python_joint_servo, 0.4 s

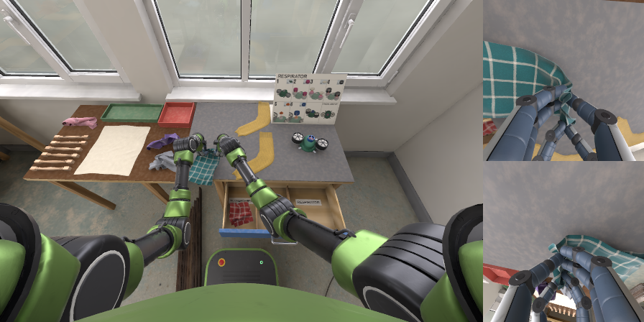R joints -30 26 67 -11 -36 -143, 665 136 821, 20 37 -91, -97 -6 -24, 0, tips 0 -8 145, 12 4 146, -12 3 147. L joints 2 14 87 16 -49 165, 669 207 820, 23 -10 -97, 96 -15 24, 0, tips 0 8 146, 12 -3 146, -12 -3 147. Torso joints 609. Base. Head 0 57. Camera 104 1 1601, 54 0 -84, 0 -100 0
right.servo_j([-0.524, 0.450, 1.168, -0.196, -0.629, -2.489])
right.gripper.move(0.000)
right.move_thumb(0.000, -0.008, 0.145)
right.move_index(0.012, 0.004, 0.146)
right.move_middle(-0.012, 0.003, 0.147)
left.servo_j([0.042, 0.236, 1.520, 0.282, -0.847, 2.877])
left.gripper.move(0.000)
left.move_thumb(0.000, 0.008, 0.146)
left.move_index(0.012, -0.003, 0.146)
left.move_middle(-0.012, -0.003, 0.147)
torso.move(0.609)
base.move(0.000, 0.000, 0.000)
head.move(0.002, 0.999)

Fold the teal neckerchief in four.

right.servo_j([-0.508, 0.499, 1.021, -0.183, -0.549, -2.493])
right.move_thumb(0.000, 0.003, 0.140)
right.move_index(0.012, -0.005, 0.142)
right.move_middle(-0.012, -0.006, 0.142)
left.servo_j([0.034, 0.275, 1.403, 0.283, -0.788, 2.871])
left.move_thumb(0.000, -0.020, 0.129)
left.move_index(0.012, 0.017, 0.135)
left.move_middle(-0.012, 0.018, 0.135)
